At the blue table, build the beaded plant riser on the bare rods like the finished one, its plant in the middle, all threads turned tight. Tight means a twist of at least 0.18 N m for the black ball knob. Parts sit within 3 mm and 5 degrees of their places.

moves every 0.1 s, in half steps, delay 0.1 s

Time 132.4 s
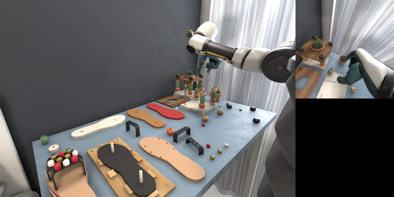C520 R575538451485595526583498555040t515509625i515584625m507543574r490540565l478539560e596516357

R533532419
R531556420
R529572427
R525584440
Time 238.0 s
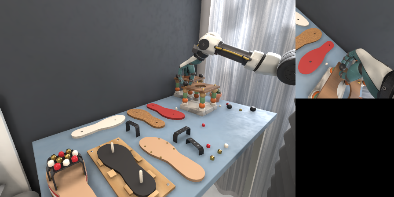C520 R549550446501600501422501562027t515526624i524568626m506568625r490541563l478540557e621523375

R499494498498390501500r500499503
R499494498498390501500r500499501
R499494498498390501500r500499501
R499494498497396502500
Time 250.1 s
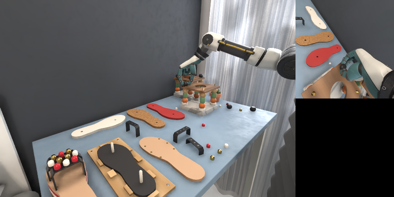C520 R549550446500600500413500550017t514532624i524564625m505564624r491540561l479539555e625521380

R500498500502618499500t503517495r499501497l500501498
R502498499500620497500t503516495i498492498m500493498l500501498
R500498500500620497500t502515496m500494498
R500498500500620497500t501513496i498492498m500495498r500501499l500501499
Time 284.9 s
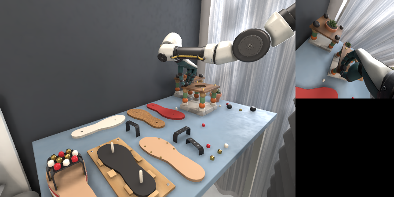C520 R548551447500600500588500548021t511529624i524563625m506566626r490543556l478542551e581505375

R508466497500496500500t503479499i500520500m500518499r500497503l501498505
R521464495500486500500t503482500i500516500m500514499r500498506l500499504
R539472492500476500500t502490500m500508500r500499504l501498504
R561484492500462500500t501499500r500500503l501499504
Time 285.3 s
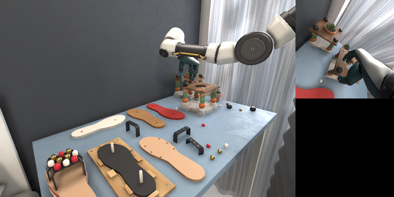C520 R551545446500600500584500554056t514510624i524581625m506582625r490540560l478540555e583507374

R580492491500450500500t501501500r500500502l501499504
R593496489500442500500r500500502
R596496489500438500500r500500502
R596502489502436499500r500500502l500500501
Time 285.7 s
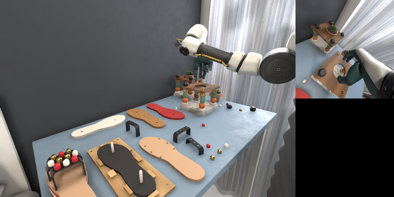C520 R568544445500600500560500580057t515510624i524582625m506583625r490540563l479539559e602521370

R596512489502436499500r500500502
R595532488500438500500r500500502
R591548488500440500500
R583566489500444500500
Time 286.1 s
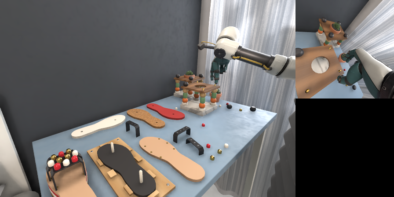C520 R588549444500600500519500598057t515510624i524582625m506583625r490540566l479539559e637526370

R573576489500452500500
R565578490498458501500
R554574493500464503500
R535560497501476502500
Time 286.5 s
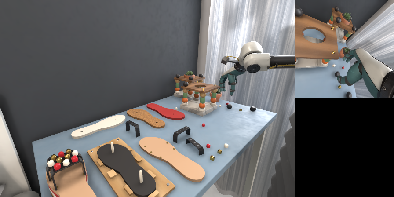C520 R603565442500600500484500599057t515510624i524582625m506583625r490540566l479539559e671513372

R516544498
R503524498500496500500
hold
hold
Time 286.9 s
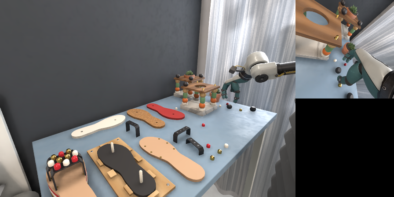C520 R607573442500600500476500597057t515510624i524582625m506583625r490540566l479539559e677511370

hold
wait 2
R496498501
hold
hold
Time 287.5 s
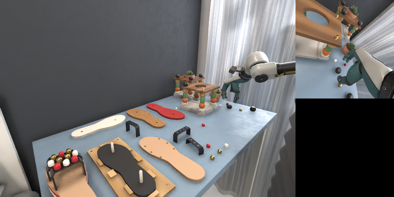C520 R607573442500600500476500597057t515510624i524582625m506583625r490540566l479539559e677511370

hold
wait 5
R499512498t500506501i500495501m500495500
R500526497
R502532496i500495500m500495500
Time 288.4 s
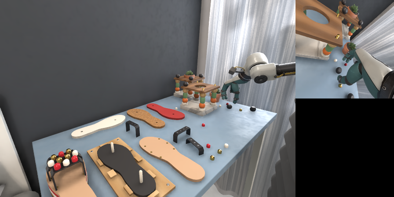C520 R607575442500600500476500597052t515513624i524580625m506580625r490540566l479539559e676512369

R502532496t500504500i500494500m500495500
R500528497t500504500i500494500m500495500
R499524498t500504500m500495500
R498514501t500504500i500494500m500495500
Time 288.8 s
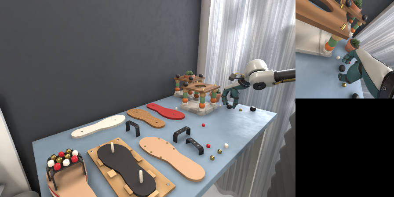C520 R607582442500600500476500597040t515518625i524573626m506574625r490540566l479539559e673515366

Rt500505500i500494500m500495500
R499498498t500505500i500494500m500495500
Rt500505500i500494500m500495500
Rt499505500i500494500m500495500
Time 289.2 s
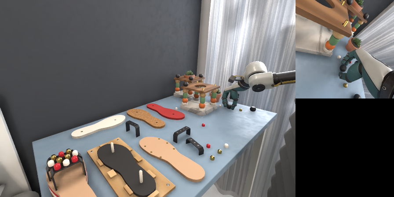C520 R607583442500600500476500597030t516523625i524567626m506569625r490540566l479539559e672517365

Rt499506500i500494500m500495500
Rt500506500i499494500m500495500
Rt500502499i499498499m500499499
Rt501507498i499496499m500498499r500500499
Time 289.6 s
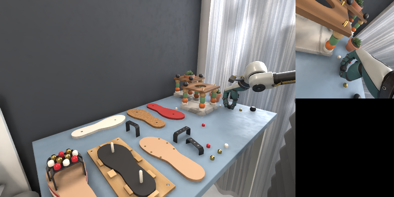C520 R607583442500600500476500597020t515527625i524561626m506564626r490540566l479539559e672516365

Rt501512497i499495498m500496498r500500497l500500498
Rt502515496i499493498m500494498l501500497
R497488500r500500497
R497470500t501514496i499492497m500493497r500500497l501501497
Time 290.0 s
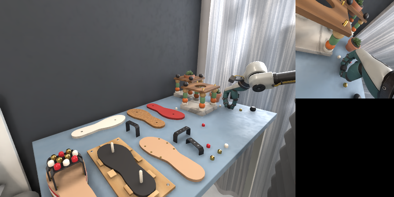C520 R607583442500600500476500597019t515528624i524561626m506564625r490540563l479539557e672516365

R489450505500496500500r500500497
R475434513500490500500r500500497l500500498
R458422523500482500500m500494498r500500497l500500498
R445416533500474500500
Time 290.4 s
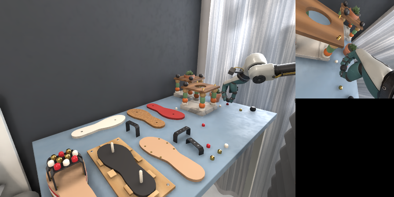C520 R604573443500600500471500596018t515528624i525560625m506563625r490540560l479539555e675512370

R440416536500472500500t502514496i498493498r500501498l500501498
R445424533499474498500
R454438526500480500500
R467454516500486500500r499501499l500501499
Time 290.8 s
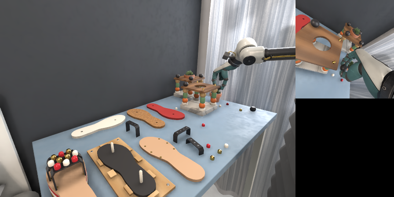C520 R593557450500600500454500589018t515529624i524561626m506564625r491541558l479540552e672507381

R475462513500486500500
R472456516500478500500
R467450519500468500500r500501499l500501499
R465448520501460502500
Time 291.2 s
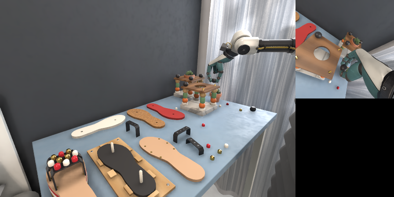C520 R587549454500600500443500582018t515529624i524561626m506564625r490541557l478541552e669504388

R469454518501458502500
R477466512500466500500
R481474509500470500500
R481476509500466500500
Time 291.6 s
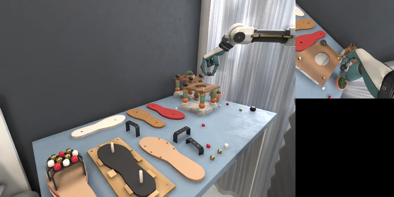C520 R582541457500600500423500564018t515529624i524561626m506564625r490542556l478542551e667497395

R477478512500456500500
R470482517500444500500
R467492519500438500500
R464504519500436500500
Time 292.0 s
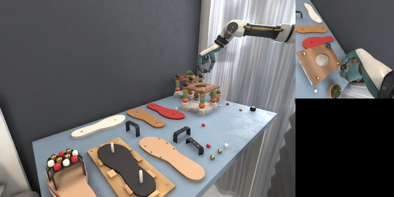C520 R577537460500600500406500535018t515529624i524561626m506563625r490542556l478542551e661496399

R464514519500434500500
R464518519501434502500
R466518518503436500500
R469518515502440499500
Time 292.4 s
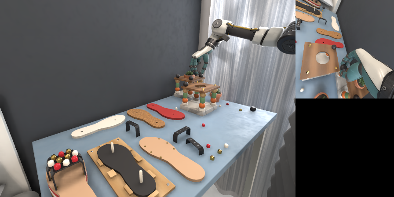C520 R570541465500600500401500490018t515529624i524561626m506563625r490542556l478542551e640500403

R475518510502454499500
R484518505500468500500
R496514501502484499500
R500504497502494499500
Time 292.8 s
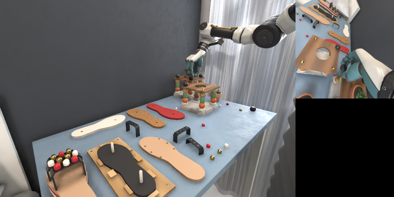C520 R565545467500600499408500461018t515529624i524561626m506563625r490542556l478542551e618494407

hold
R502496496
hold
hold
hold
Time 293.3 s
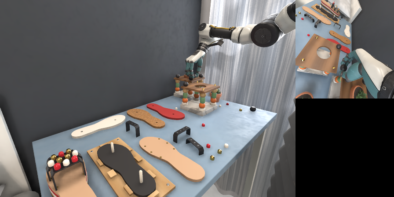C520 R565546467500600500408500460018t515529624i524561626m506563625r490542556l478542551e616493407

R501496494
R502494493
hold
R504496495
hold
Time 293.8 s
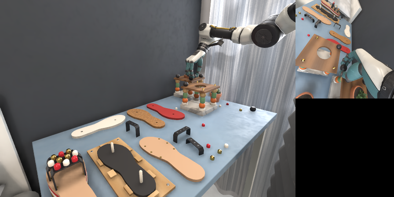C520 R565546467500600500408500460018t515529624i524561626m506563625r490542556l478542551e617494407

hold
hold
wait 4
R508498487
R515502477500500503500
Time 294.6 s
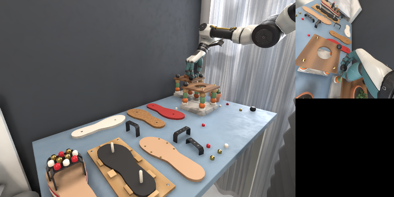C520 R565546467500600500408500460018t515529624i524561626m506563625r490542556l478542551e617494406

R522504472
R521504475497500502500
R511504482
R503504490
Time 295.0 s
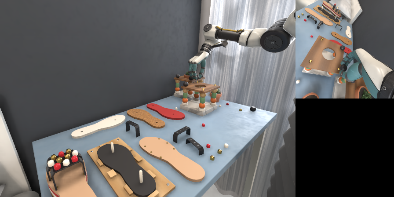C520 R568547463499600500408499460018t515529624i524561626m506564625r490542556l478542551e625498405

R499504496
R500504497
R500506497
R500506497
